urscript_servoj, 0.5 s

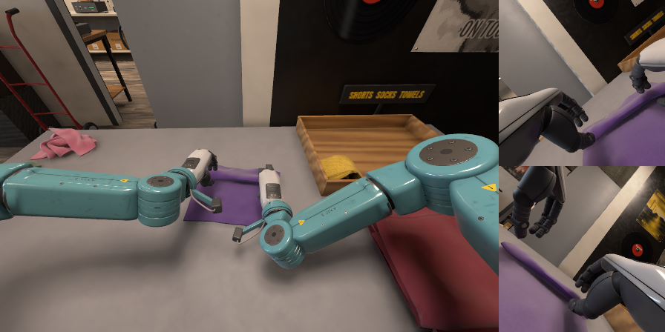R joints 97 15 -125 112 -7 -96 127, 566 -38 861, 70 7 -71, 71 -4 70, 23, tips 15 28 124, 21 65 125, 4 66 125. L joints 96 41 -105 124 8 -73 102, 568 104 896, 46 -13 -88, -88 5 -47, 23, tips 15 -28 124, 21 -65 125, 4 -66 125. Torso joints 221. Base. Head 0 43. Camera 188 0 1280, 73 0 -68, 0 -100 0
servoj([1.6913, 0.2604, -2.1809, 1.9603, -0.1140, -1.6825, 2.2238]) # right
rq_move(194) # right
set_thumb([0.015, 0.028, 0.124]) # right
set_index([0.021, 0.065, 0.125]) # right
set_middle([0.004, 0.066, 0.125]) # right
servoj([1.6781, 0.7091, -1.8327, 2.1595, 0.1430, -1.2701, 1.7864]) # left
rq_move(195) # left
set_thumb([0.015, -0.028, 0.124]) # left
set_index([0.021, -0.065, 0.125]) # left
set_middle([0.004, -0.066, 0.125]) # left
set_torso([0.221])
set_base([0.000, 0.000, 0.0000])
set_head([0.0002, 0.7489])

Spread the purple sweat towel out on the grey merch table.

servoj([1.7262, 0.2672, -2.1623, 2.0309, -0.0442, -1.7010, 2.2114]) # right
set_index([0.021, 0.066, 0.125]) # right
set_middle([0.004, 0.065, 0.125]) # right
set_index([0.021, -0.066, 0.125]) # left
